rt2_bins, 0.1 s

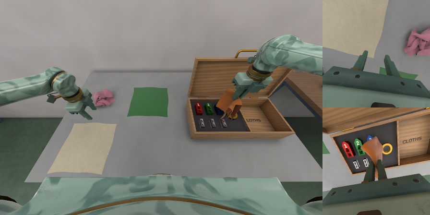R 447 -346 220, 0 0 -100, 2 -100 0, 9. L 418 356 132, 0 -1 -100, 100 0 0, 48. Base. Head 0 54. Camera 122 0 593, 58 0 -81, 0 -100 0

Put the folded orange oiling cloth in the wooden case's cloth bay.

0 128 117 123 128 128 128 243 128 128 128 128 128 128 143 128 128 128 128 128
